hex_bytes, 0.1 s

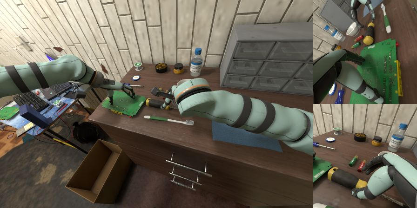R -7 324 307, -53 82 21, 38 1 92, 45, tips 12 11 104, 18 68 105, 4 69 105. L -196 339 354, 2 100 0, -96 2 -28, 81, tips 13 10 103, 18 -89 104, 3 -90 105. Camera 367, -10 73 67, 99 13 0

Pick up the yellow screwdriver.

80180180B8008008006EC80080080080080080080080080080080B810800800800000800800800800800800800800800
